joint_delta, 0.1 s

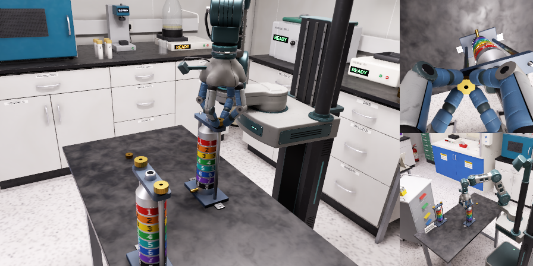R joints 6 -63 15 89 -1 76 -156, 434 311 259, 0 0 -100, -83 -56 0, 20, tips 0 -19 155, 19 0 155, 0 19 154, -20 0 154. Torso joints 579. Base. Camera 801 999 573, -38 -83 -42, -92 40 4

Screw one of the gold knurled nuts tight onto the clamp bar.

R501499500503500497500485t500512494i478500487m500478487r522501488 B500500500
